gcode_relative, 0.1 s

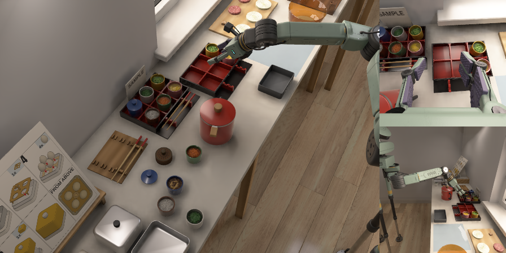R 862 -144 179, 67 -2 -74, -3 -100 0, 68. Base. Camera 335 884 1247, 32 -52 -79, -84 -54 1

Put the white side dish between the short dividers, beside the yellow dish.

G91 G1 X-3.1 Y24.3 Z0.3 A0.3 B0.2 C2.1 S68.5
